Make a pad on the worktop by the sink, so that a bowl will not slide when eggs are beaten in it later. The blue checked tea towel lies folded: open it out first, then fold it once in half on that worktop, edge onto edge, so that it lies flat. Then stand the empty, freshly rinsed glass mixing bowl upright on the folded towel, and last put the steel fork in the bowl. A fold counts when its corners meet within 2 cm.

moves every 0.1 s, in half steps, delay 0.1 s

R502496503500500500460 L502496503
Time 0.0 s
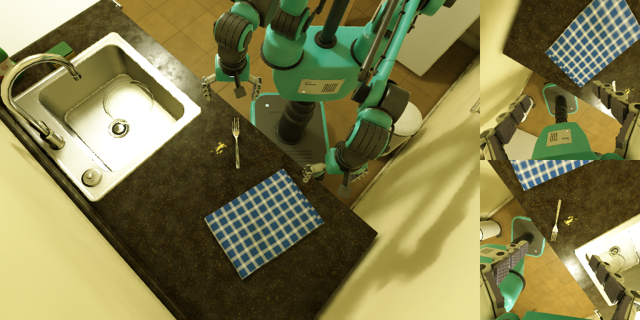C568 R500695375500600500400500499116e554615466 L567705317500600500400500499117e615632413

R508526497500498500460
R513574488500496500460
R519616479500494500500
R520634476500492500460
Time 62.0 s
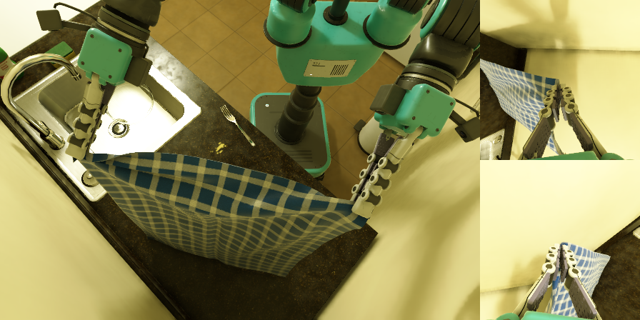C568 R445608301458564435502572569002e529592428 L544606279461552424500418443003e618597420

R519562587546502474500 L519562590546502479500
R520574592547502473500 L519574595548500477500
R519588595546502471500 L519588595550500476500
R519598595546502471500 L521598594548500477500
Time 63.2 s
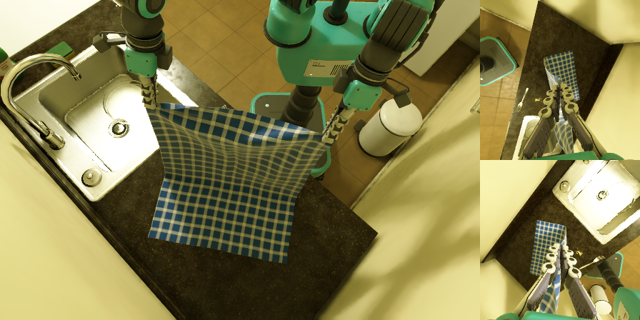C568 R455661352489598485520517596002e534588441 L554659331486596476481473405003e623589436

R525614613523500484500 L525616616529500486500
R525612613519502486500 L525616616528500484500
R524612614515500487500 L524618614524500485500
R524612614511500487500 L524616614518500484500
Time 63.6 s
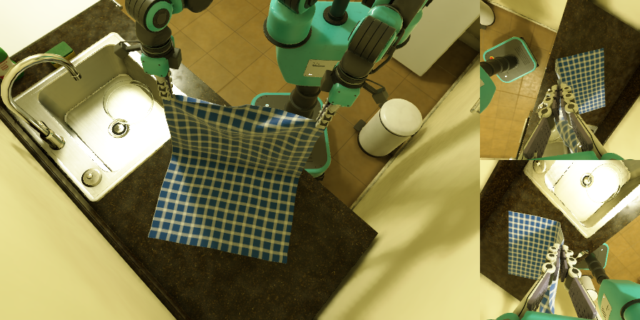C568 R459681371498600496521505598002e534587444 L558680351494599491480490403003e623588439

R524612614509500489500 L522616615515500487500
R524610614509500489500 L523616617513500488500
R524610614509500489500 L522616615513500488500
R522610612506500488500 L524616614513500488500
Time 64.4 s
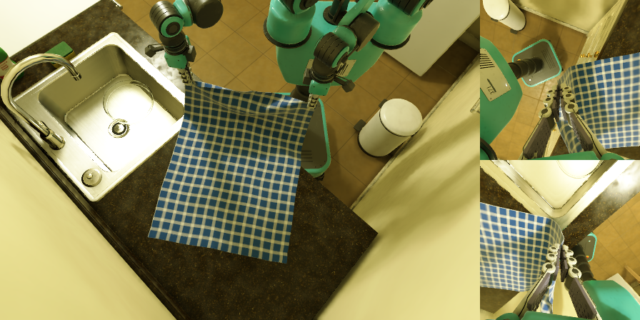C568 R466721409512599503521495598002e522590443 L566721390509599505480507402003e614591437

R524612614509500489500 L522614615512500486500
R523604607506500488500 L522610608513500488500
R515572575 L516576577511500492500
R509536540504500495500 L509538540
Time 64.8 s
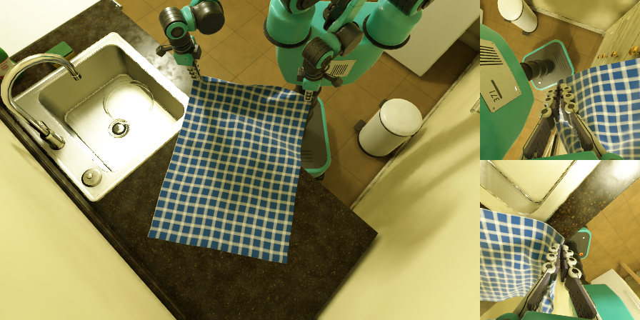C568 R470739427518598505521491597002e506598442 L569740407516598511480514403003e600599431

hold
hold
hold
L500498503
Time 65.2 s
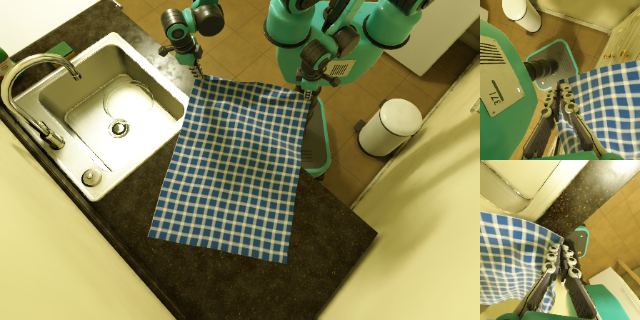C568 R471741428519598507520489597002e504599441 L570741409517598513481516403003e598600430

hold
R498498504 L498498504
L498500504
hold
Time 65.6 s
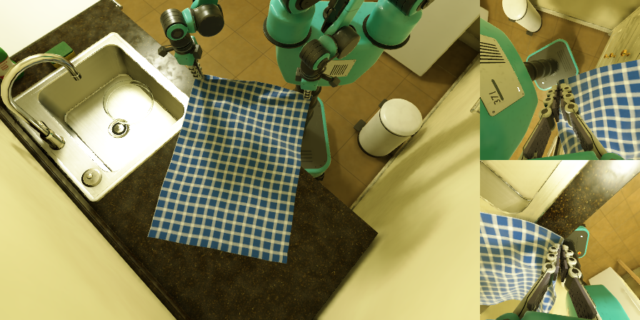C568 R470741429519598507520489597002e504599442 L569741409517598513481516403003e598600430

hold
hold
R501496502
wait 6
R490464463499500506500 L492462461495500504500
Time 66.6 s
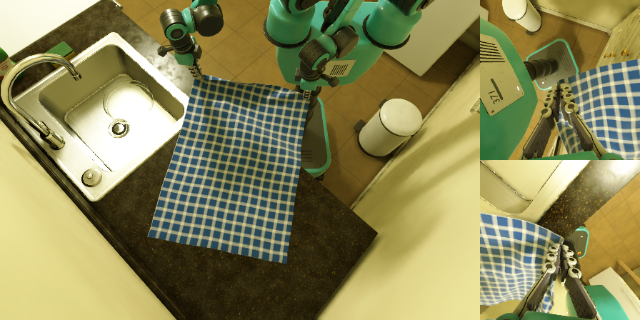C568 R470741429519598507520489597002e504599442 L569742409517598513481516403003e598600430

R481430423499498508500 L482428424491500509500
R474402390497498510500 L477402393489498513500
R476396382495498511500 L478398385488498514500
R471396382494498512500 L474396383488498514500
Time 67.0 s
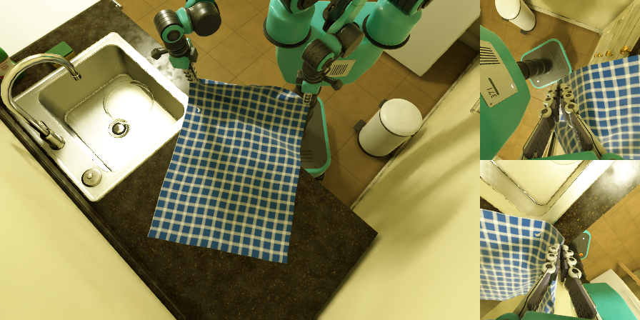C568 R466727413514599506520491598002e515593440 L565728394511599508481511402003e608594433

R470398384494498512500 L471396385485500513500
R468398382494498512500 L471396385485500513500
R470396381494500512500 L472396384485500513500
R470398381494500512500 L474398383486498515500
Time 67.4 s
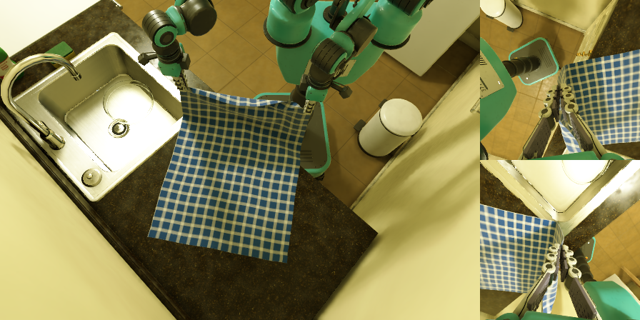C568 R460710392507600504519495598002e524590440 L560711374504600501480502402003e616591435

R471404382494498512500 L474404383486498515500
R471424382494498512500 L475424384485498513500
R471450382493498510500 L474450383485498513500
R474488383491500509500 L476486382484500512500
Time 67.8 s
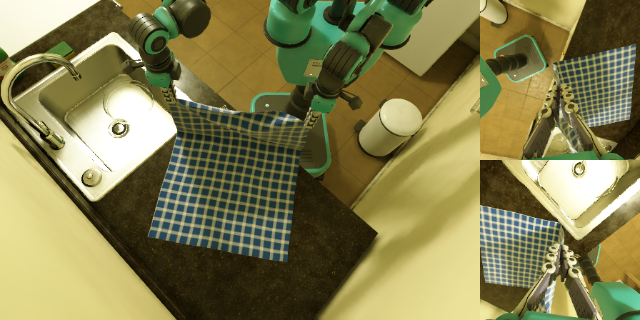C568 R455697372501600501518498598002e525591436 L555697353496600494482493402003e617591433

R476520382491500509500 L477518380483500510500
R478552382491500509500 L479552379483500510500
R480572384490500507500 L480574381484500509500
R481584385490500507500 L480586381484500509500
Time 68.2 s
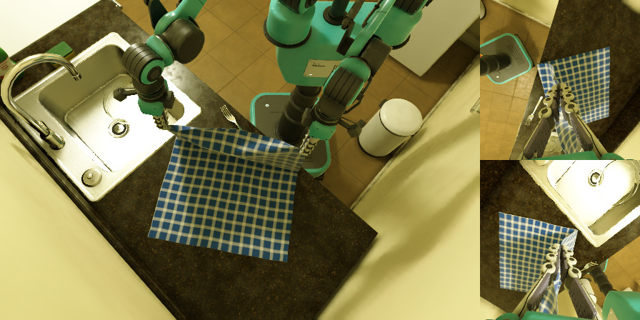C568 R450706348496600497518504598002e518598424 L551706330490598485482483403003e612598421

R481588385490500507500 L480590381483500507500
R480590388490500507500 L481590383481500509500
R483588391490500507500 L482590387481500509500
R484584400488500507500 L483586396481500509500
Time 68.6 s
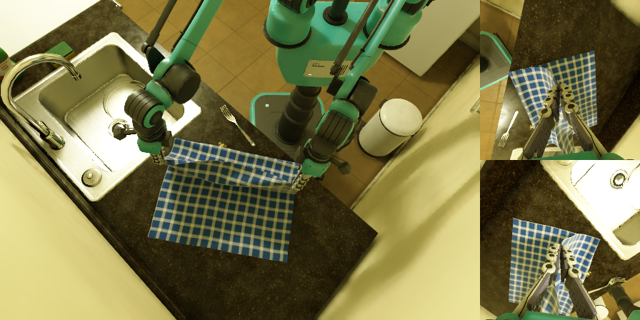C568 R447720331493599492518509598002e510611410 L547720312486596477483474405003e606611406

R486578409488500507500 L485582405483500507500
R484576417488500507500 L485580412483500507500
R487574421488500507500 L486578413481500509500
R488574422489500508500 L488578415481498509500
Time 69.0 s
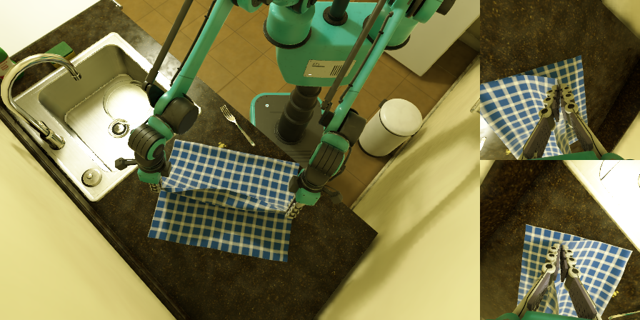C568 R444736313489598485518517597002e506624399 L544736293481592466485464408003e602625395

R487568425489500508500 L488576419483498507500
R489558434 L491566430488500507500
R489546444494498502500 L492556441491500504500
R489536451 L495548449492500503500
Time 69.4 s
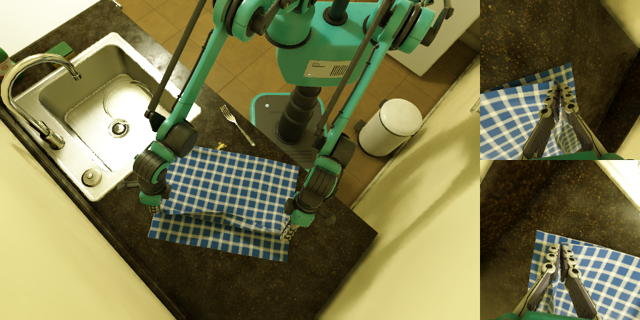C568 R442746303486597482517521596002e504637392 L542747282479589461486457411003e600640388

R490530455 L496542454492500503500
R495520469 L499528468
hold
L502500499
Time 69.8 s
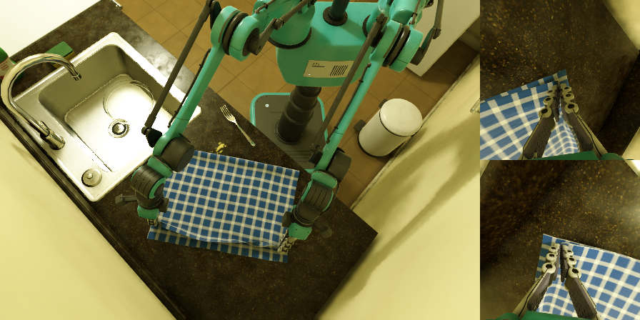C568 R440751296486597481517521596002e503646389 L542753275478588458487455412003e599649385

hold
hold
hold
hold
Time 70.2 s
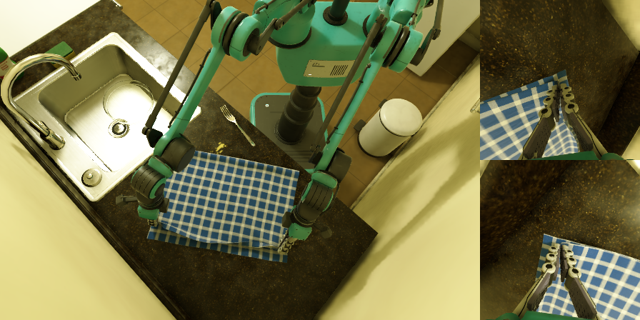C568 R440751296486597481516522596002e503646389 L542753275478588458487454412003e599649385

R503494500 L503496500
R504494499 L503494500
hold
L503496500
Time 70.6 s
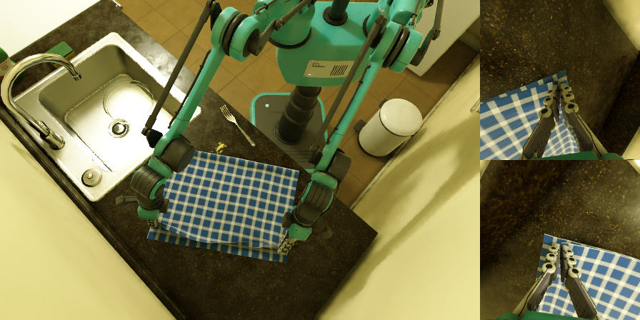C568 R440751296486597481516522596002e503646389 L542753275478588458487454412003e599649385

hold
R501494502
hold
R500494497 L504498502
R502494489 L506500501500498500500
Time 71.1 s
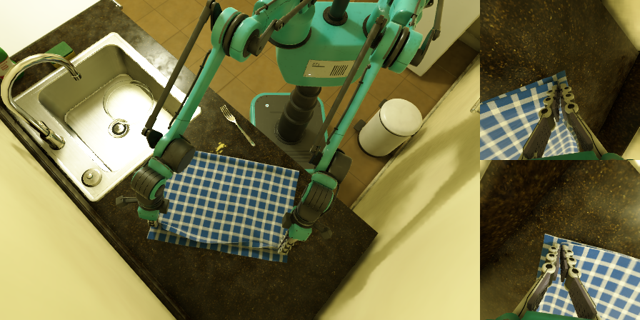C568 R440751296486597481516521596002e503646389 L542753275478588458487454412003e599649385

R500496480 L509502499
R500496476 L508504497498498501500
R500496480497498500510 L508502497498498501509
L506500501
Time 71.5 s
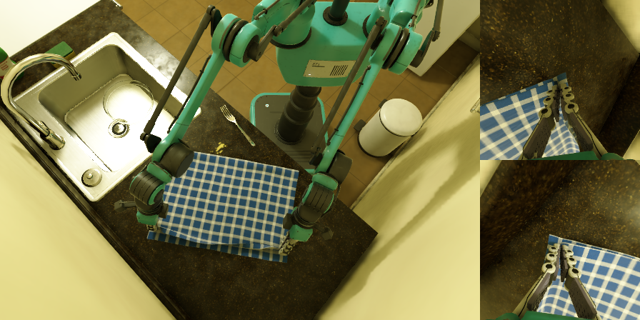C568 R440751291487597480516522596009e503651387 L543754274478588457488454412003e600650384

R502494499
hold
hold
hold
R502494499500500500519 L502494499500500500519
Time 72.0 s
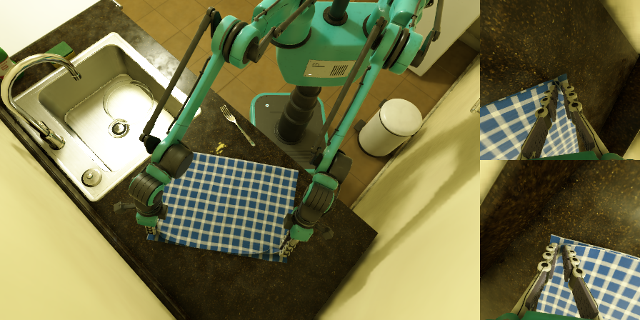C568 R440751291487597480516522596012e503651387 L543754274478588457488454412012e600650384

R500492493 L501492494
R499492488500500500534 L500490490500500500523
R498492484 L499488486
R500492483500500500514 L500486483500500500512
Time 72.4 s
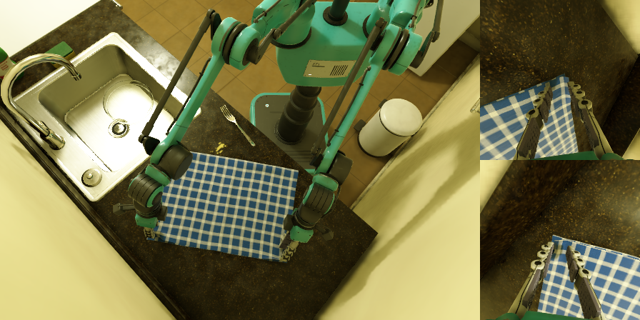C568 R439750289487597480516522596046e503654387 L543753273478588457488454412046e600651384

R499490481 L500486483
R501480487 L502476489
R500462497 L502460499
R503440510502500499500 L501442509505500496500
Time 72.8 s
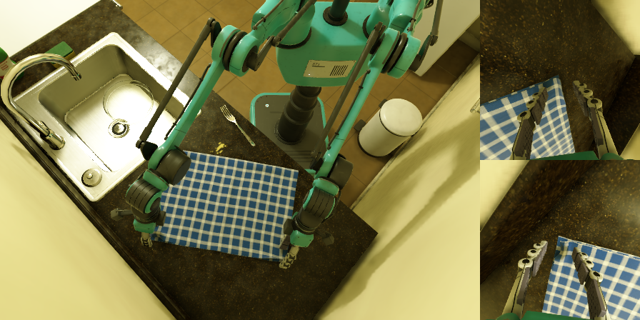C568 R439749286487597480516522596054e503656386 L542751270478588457488454412054e600651384

R504426522508500494500 L503430518516500491500
R506420528516500491500 L502424523527500486500
R504420529519500489500 L502424523534500482500
R506434525517500490500 L503438520529500486500
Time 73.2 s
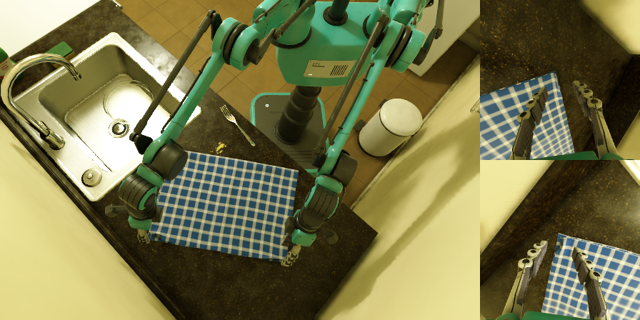C568 R439735290492599487517514598053e503653387 L543738273485594469485467407054e600650384

R505458516 L503462515
hold
hold
R504496505 L502496503500500500500
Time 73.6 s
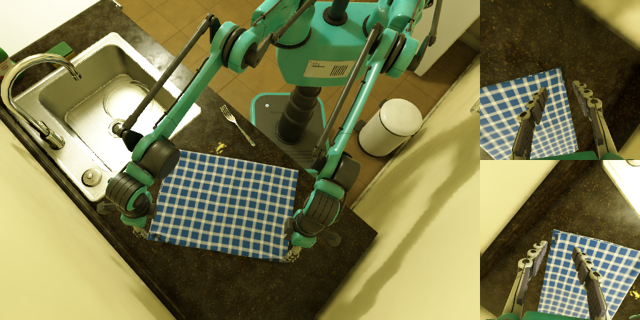C568 R440730292495600492517509598053e502655387 L543734275488597477484475404054e599653384

hold
hold
L502496503
hold
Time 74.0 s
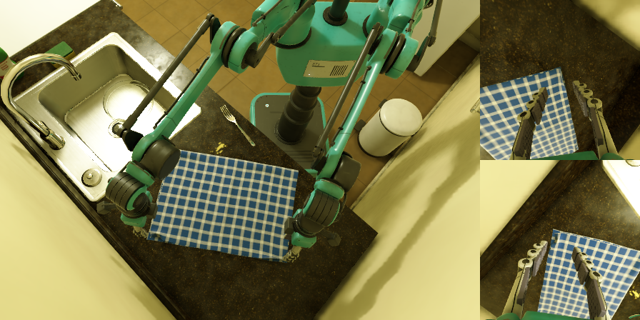C568 R439730292495600492517509598054e502655387 L543734275488597477484475404054e599653383

hold
R505494506 L504494505
L505494506
hold
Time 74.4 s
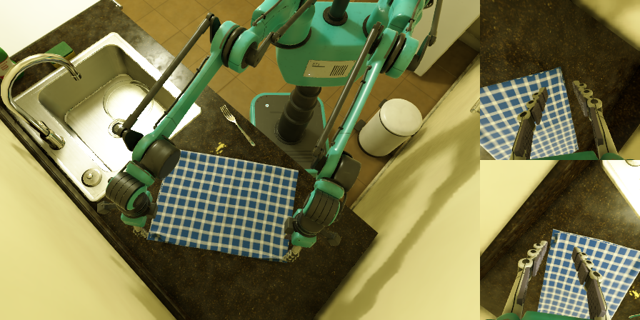C568 R440730292495600492517509598053e502653387 L543734275488597477484475404054e599652384

hold
hold
hold
L498522504486500508480
L495546506471500514460
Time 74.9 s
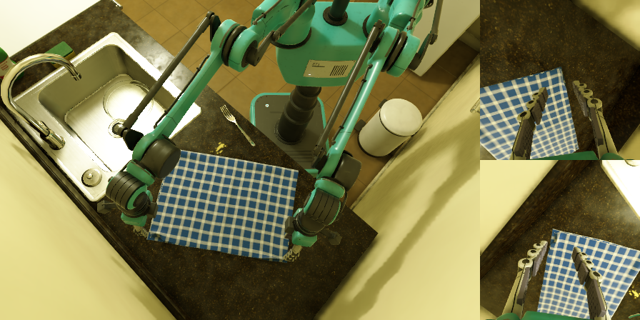C568 R440730292495600492517509598053e502653387 L543734275488596477484475404054e600651384

L494564512460500519500
L494566512458500521460
L496564508466500518471
L497562500475500513500
